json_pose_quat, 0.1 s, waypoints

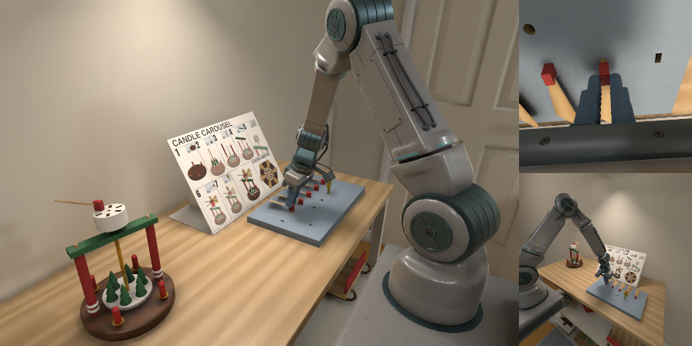R 479 -236 58, 26 0 -97, 0 100 0, 9. Base. Camera 58 556 544, 51 -76 -40, -83 -56 -1
{"arm": {"position": [0.479, -0.236, 0.058], "rotation": [0.129, 0.002, 0.992, 0.001], "gripper": 0.009}, "base": [0.000, 0.000, 0.000]}

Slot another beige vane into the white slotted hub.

{"arm": {"position": [0.481, -0.221, 0.092], "gripper": 0.000}}
